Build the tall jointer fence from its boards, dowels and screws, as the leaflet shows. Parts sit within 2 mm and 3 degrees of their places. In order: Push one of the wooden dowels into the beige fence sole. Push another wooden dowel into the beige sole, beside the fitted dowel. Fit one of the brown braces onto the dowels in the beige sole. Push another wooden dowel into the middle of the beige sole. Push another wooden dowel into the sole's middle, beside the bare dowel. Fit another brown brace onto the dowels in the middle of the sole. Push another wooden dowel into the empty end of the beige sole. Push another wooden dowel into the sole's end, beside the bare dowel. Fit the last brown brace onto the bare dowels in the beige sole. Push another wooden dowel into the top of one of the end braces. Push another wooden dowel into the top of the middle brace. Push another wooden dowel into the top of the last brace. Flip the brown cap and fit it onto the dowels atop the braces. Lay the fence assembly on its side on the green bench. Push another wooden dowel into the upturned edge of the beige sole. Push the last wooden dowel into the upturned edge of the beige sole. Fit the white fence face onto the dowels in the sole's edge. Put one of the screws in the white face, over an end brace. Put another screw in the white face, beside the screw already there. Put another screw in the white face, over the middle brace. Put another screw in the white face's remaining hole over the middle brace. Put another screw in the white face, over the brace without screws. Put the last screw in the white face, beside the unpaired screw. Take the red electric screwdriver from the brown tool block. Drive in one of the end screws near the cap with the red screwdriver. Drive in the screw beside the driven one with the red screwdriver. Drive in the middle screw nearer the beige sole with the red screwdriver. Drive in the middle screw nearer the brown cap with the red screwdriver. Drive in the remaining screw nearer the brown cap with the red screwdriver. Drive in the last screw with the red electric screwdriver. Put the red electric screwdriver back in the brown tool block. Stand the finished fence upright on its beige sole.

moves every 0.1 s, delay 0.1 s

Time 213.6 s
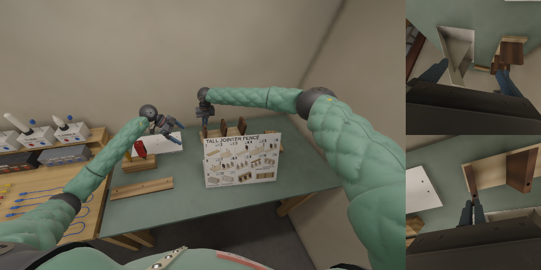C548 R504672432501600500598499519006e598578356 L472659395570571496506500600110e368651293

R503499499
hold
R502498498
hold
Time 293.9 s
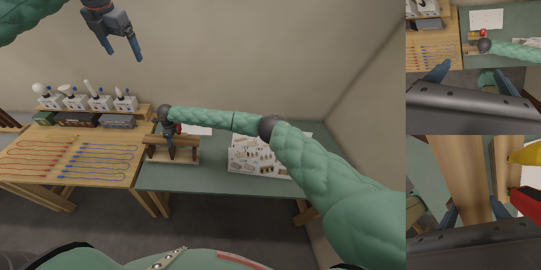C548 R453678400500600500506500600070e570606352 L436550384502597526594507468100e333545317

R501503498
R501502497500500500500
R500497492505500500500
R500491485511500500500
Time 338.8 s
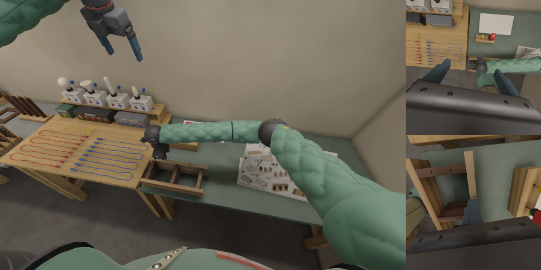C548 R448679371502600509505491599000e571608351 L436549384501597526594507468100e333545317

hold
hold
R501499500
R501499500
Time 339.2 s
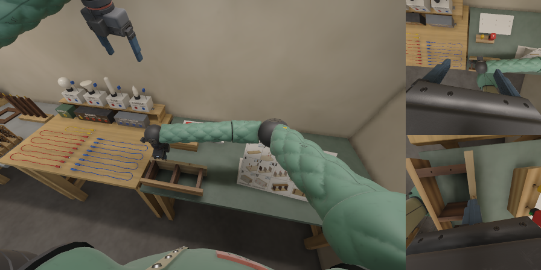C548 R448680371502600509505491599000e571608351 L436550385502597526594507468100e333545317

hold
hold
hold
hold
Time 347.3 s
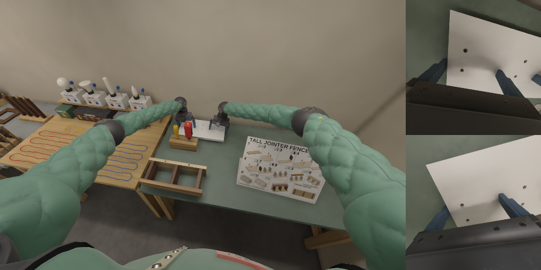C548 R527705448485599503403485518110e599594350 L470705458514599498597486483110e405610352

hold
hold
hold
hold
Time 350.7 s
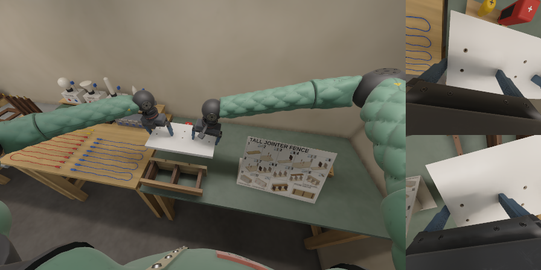C548 R502650374487599509403485518110e628558346 L445649385514599503597487481110e335585313

R472497447502499504500 L495497444e478491470
R472497447 L495497443500501495500
R472497447e476509511 L495497443
R473498448501499503500e474513511 L495499444500500495500
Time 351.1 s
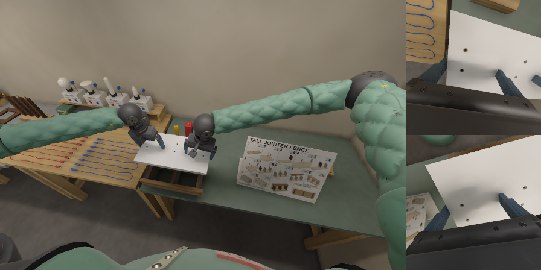C548 R493649350487599511403485518110e621561350 L437648361514599505597487480110e321579294

R473507450502499503500e473520511 L496507446500500495500
R475517454 L498517450500501495500
R481533469 L503532464
R485544484 L508543479
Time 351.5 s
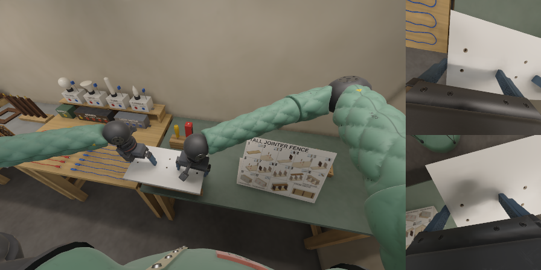C548 R488655334488598512403486518110e614567354 L431654345514599506597488480110e316576283

R489549495 L512548490499500495500
R491544500 L513544495
R491534501 L513534496
R491524500 L513524495e506513507
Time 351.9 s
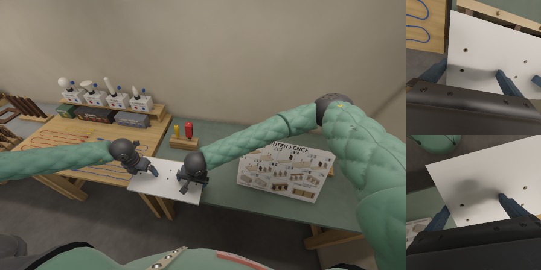C548 R487676331487598512403485518110e611583351 L430675343514599506597487480110e317583281

R490511500 L513511495e504507507
L513502495
hold
hold
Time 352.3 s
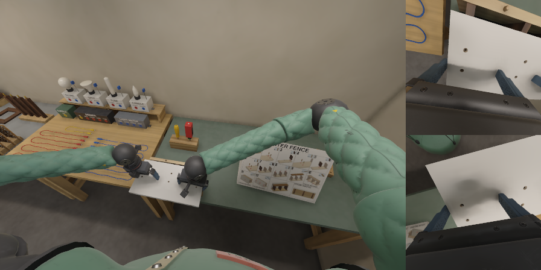C548 R487680332487599512403485518110e610586351 L430679343514599506597487480110e318584282

hold
hold
L514496496
hold
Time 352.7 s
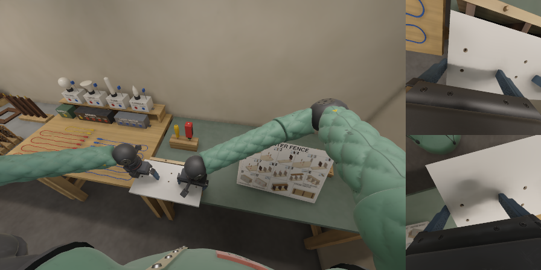C548 R487680332487599512403485518110e610585351 L430679343514599506597488480110e318584282

hold
R492498507 L515497502
R494499515502499503500 L516499510500500494500
R496499522 L518500516
R496499523503498503500 L518500518501500494500
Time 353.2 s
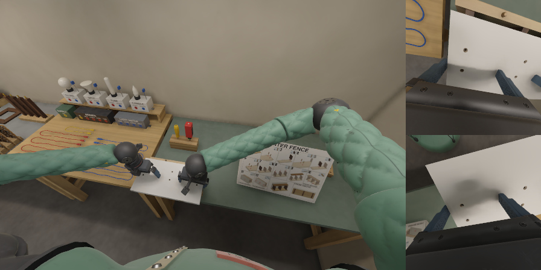C548 R488680336488598512403485518110e611585351 L431680346515599507597487480110e319585284

R495499521 L517500516
R493499515502499503500 L516500511
R492500509 L515501504500500495500
R491503504 L514503499
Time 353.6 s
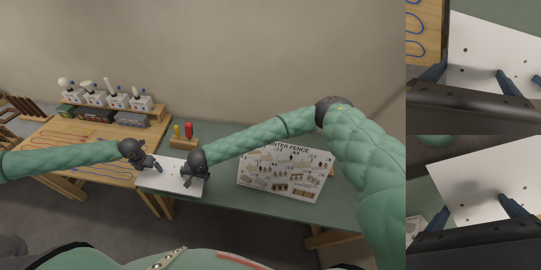C548 R489682343488598514402486517110e612583351 L432681354515598509597487481110e321588287

R491504501 L513504496
R491505500 L514505496
R491505500 L514505497
R491504501 L514504497
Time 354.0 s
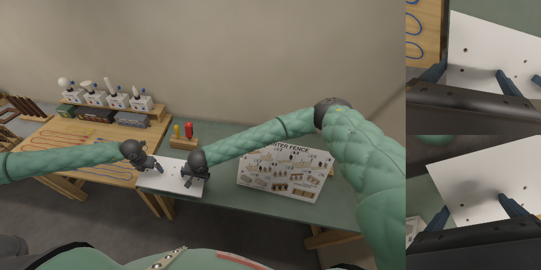C548 R489685344488598514402486517110e612584351 L433684354515598509597487481110e322589288

R491501501 L514502497
hold
R491499501
hold
hold
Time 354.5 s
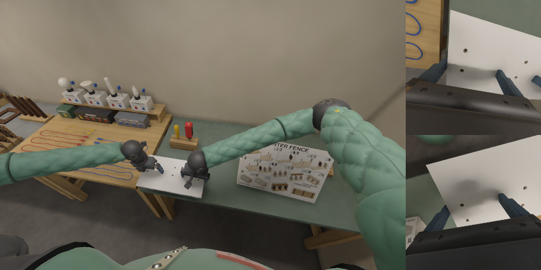C548 R489686344489598514402486517110e611585351 L433686355515599509597487481110e322590289

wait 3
R495499500 L509498497
R499499499 L505498498
R504499498e507499497 L501499499
R507497498 L497497499
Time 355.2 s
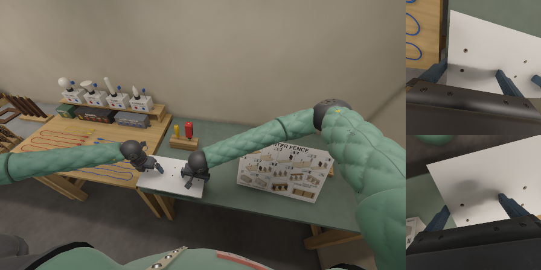C548 R490686344487598515403485516110e613585350 L432686354517598508597484481109e322589288

R507488497 L497488498
R503479498500500501484 L499478499500500499486
R499475509500500500500 L506475508500500500500
R496479522499500498460 L512479519500500502460e511502523
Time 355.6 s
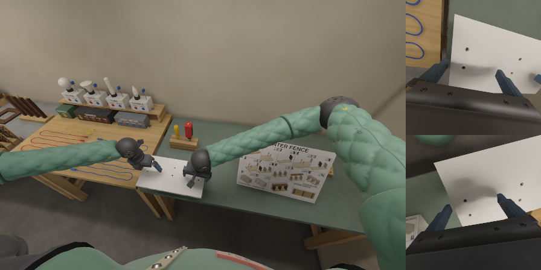C548 R491681344485598515403483516095e615582350 L431680355519598508597483481109e320587286

R495489534497500493460 L517489530500499507460
R496498540496501489460 L518498537500499512460
R497502535497501489460 L516503532500499512460
R499502524498501492466 L511502521501499509460
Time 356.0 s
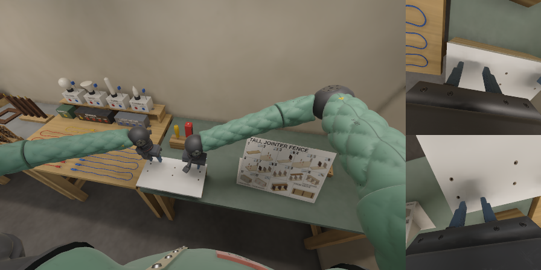C548 R489678358496599511402495517023e609575354 L438677368508599508598494481034e327591298

R500499510499501496500 L506498509501499505475
R500498501 L503498500
R501503497 L501503498
R501509499 L501509498
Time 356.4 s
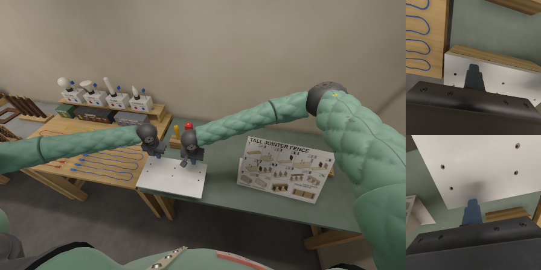C548 R488678362502600509402500518000e603573355 L440678371502600509598500482000e332594304

R501513501 L501513501
R501513502 L501513502
R501513501 L501512501
R501512500 L501511500
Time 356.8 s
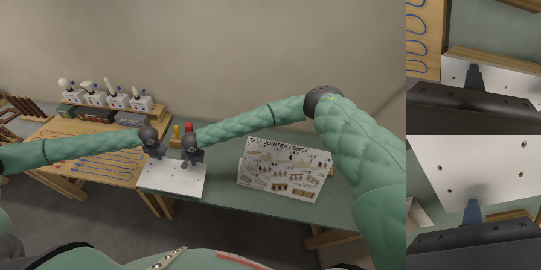C548 R488683363502600509402500518000e602576356 L440683372502600509598500482000e333596306

R501511500 L501510500
R501511500
R500499502500500500510 L501499502
R500499502500500500505
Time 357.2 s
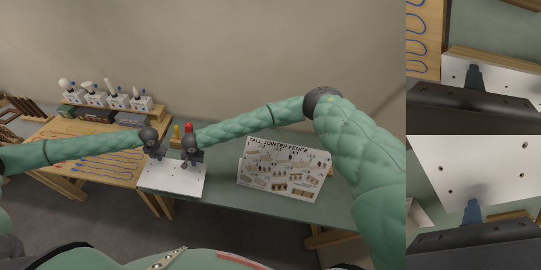C548 R488684364502600509402501518000e602577357 L439684373502600508598500482000e333597307

hold
hold
hold
R500489497 L501490499
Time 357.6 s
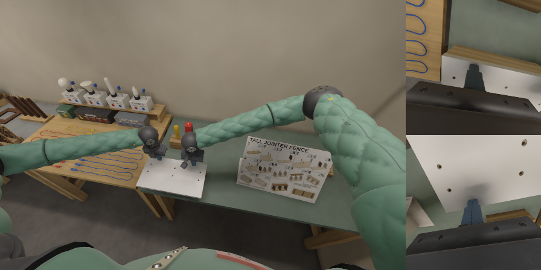C548 R488683364502600509402501518000e602576356 L439683372502600508598500483000e333597306

R501477498500500501507 L499480498
R508468508500502501500 L491471497
R516467520500504500514 L479471497
R525472536500506500500 L462480499
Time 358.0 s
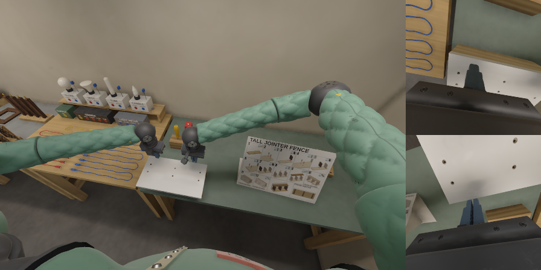C548 R491673367502600509402500521014e607570355 L435674371502600509598500482000e329591301

R533479549500507501508e523485493 L447492501
R538484555499508501500e523488492 L438498503
R542485556499509501500e523491491 L436499503
R548487550500509501500e525494489 L438499503
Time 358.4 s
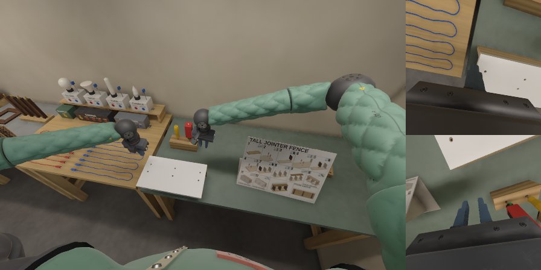C548 R506666389502600507405499532022e618564352 L411673373502600509598499482000e319581287

R554488543500509501500e527496487 L443499503
R562491534500510501500e531496484 L451498502
R565493524500510501500e533499481 L462498501
R568495515500509501500e535500478 L473498501
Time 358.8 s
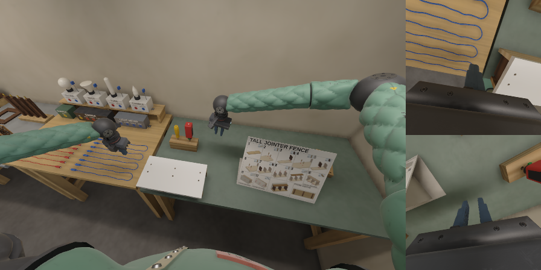C548 R527662403501600507410498543022e630561346 L392673374502600508598499482000e315575278

R571497510499509500500e535500476 L480498501
R572499506499509500500e535501474 L491499499
R570499504500509500500e534498473
R570500502500509501500e532499473 Le503504507
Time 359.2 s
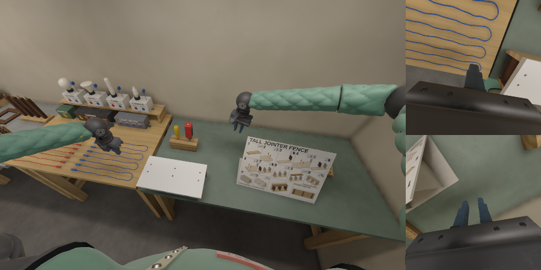C548 R555662408501600505416498555022e647560334 L384673374502600509598499482000e312572275

R570499502499508501500e529501472
R569498502499508500500e526502473
R570501502500508500500e523503475
R572500502500509500500e522501475
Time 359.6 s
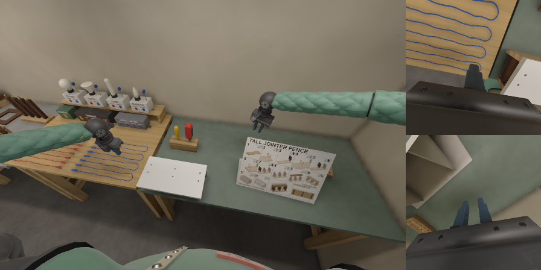C548 R584663409501600504423498564022e661559321 L384673375502600509598500482000e312571275

R571498502500509500500e518501478
R570499502499508500500e515502480 L500498499
R571501501499508501500e513503482
R570503498500509501500e513505481
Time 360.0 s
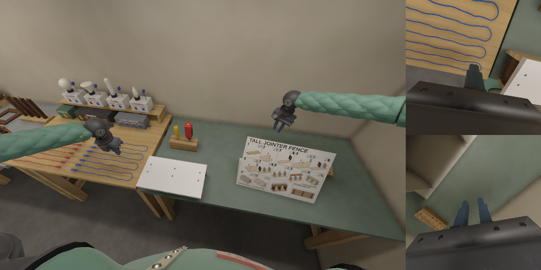C548 R617663411500600503433498574022e673558306 L384673375502600509598500482000e312572275

R571505494500510500500e513506480
R567510486499510500500e512507479
R565516479499510500500e512508478
R559522471500509501500e512508477
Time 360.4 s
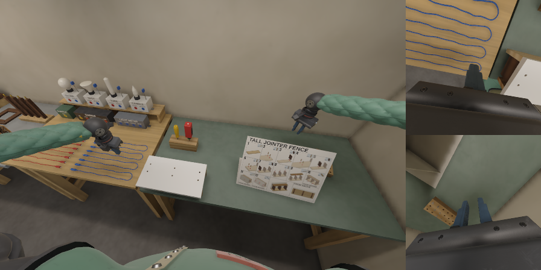C548 R642666407500600502443498582022e678559297 L384673375502600509598500482000e312572275

R555529464500509500500e512511475
R547530459500509500500e511510476
R540534454499509500500
R537535452499509500500
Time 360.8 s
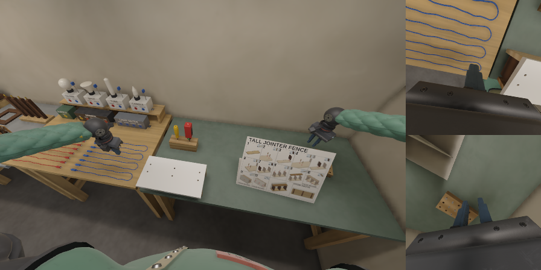C548 R663678393499600502454498589022e685562284 L383673375502600509598500482000e311571275

R534534454499508500500
R528533461499507500500
R522532469500506500500
R512528482e497509506
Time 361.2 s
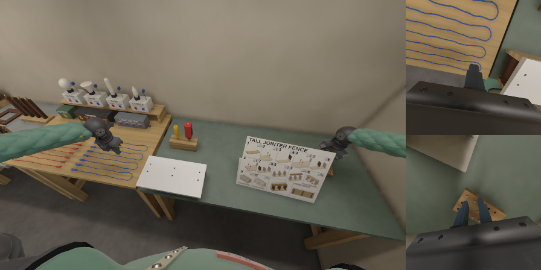C548 R678695374499600500466499594022e689567271 L383672375502600509598500482000e311572276

R505523491500501500500
R499511499
R500504498
hold
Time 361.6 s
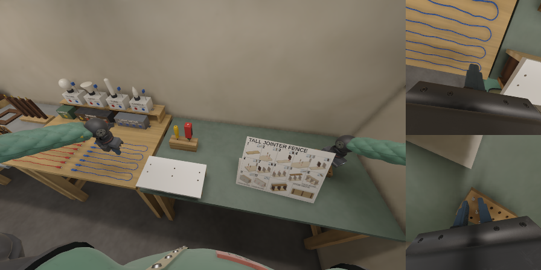C548 R679702372499600500466499594022e688569272 L383673375502600509598500482000e311572276

hold
hold
hold
R498498499 L498500500
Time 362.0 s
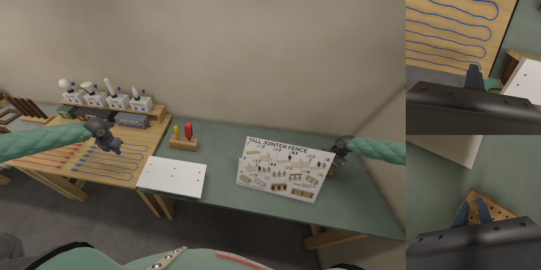C548 R679702372499600500466499594022e688569272 L383673375502600509598500482000e311572276

hold
L498499500
hold
hold
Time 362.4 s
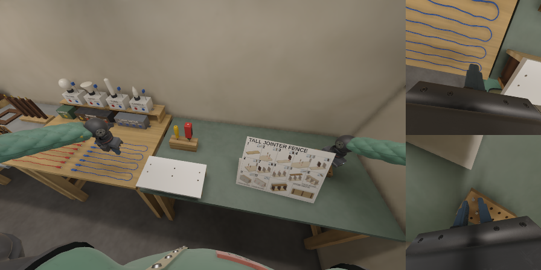C548 R679702372499600500466499594022e688569272 L383673375502600509598500482000e311572276

R500504499
R500511500
R500514500
R499512500
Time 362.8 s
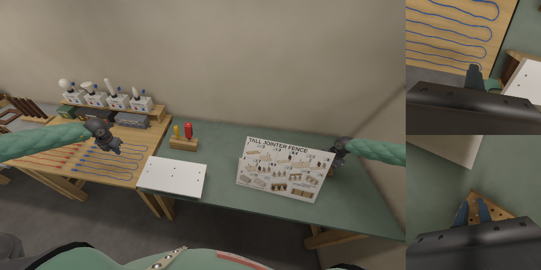C548 R679705372499600500466499594022e688570273 L383673376502600509598500482000e311572276

R500506499
hold
R499498498
R499498498500500500478
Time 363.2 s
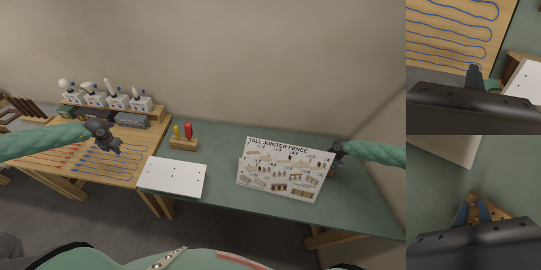C548 R679708372499600500466499594022e687572274 L383673375502600509598500482000e311572275

hold
hold
hold
hold
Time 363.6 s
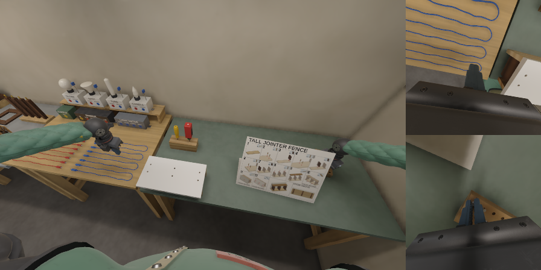C548 R679708372499600500466500594006e687572274 L383673376502600509598500482000e311572276

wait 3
R500491499
R500482499
R500478499
R499478499
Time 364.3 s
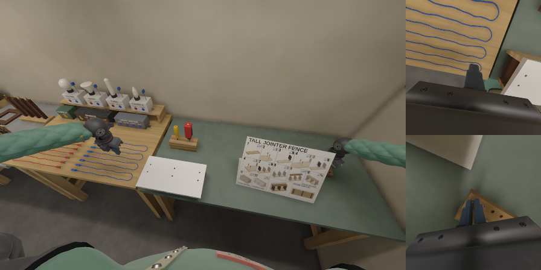C548 R679705372499600500466500594006e688570273 L383673375502600509598500482000e311572275

R498478500
R498478502e500493503
R492478508
R485477516
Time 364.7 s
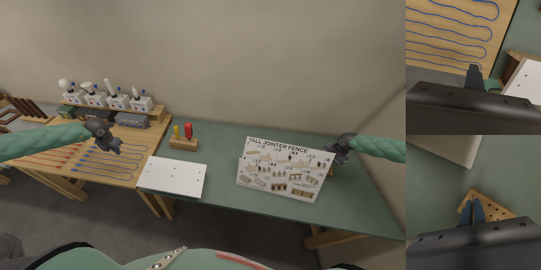C548 R678695373499600500467499594006e689566270 L383673376502600509598500482000e311572276

R478475525
R472470534501500499500
R466465539e488494534
R462463541501500500500e486492537
